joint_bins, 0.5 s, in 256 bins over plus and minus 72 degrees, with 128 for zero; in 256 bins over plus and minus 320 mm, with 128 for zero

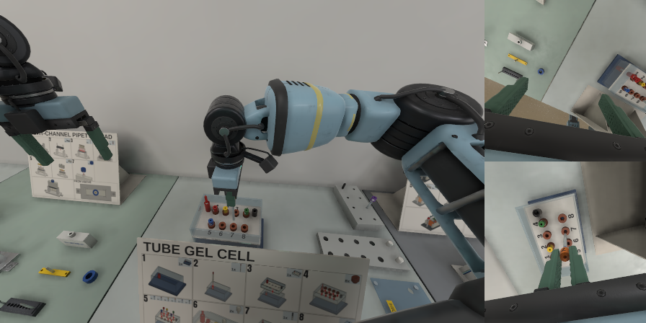R joints 124 19 -94 101 -76 88 8, 427 -33 1085, 1 -1 -100, -96 28 -1, 14. L joints 129 47 -87 87 -76 109 -137, 504 299 1200, 0 0 -100, 0 -100 0, 110. Torso joints 471. Base. Camera 156 -13 1405, 79 -13 -60, -17 -99 0

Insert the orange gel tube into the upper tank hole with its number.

125 127 126 128 125 126 129 1 128 128 128 128 128 128 128 255 128 128 128 128
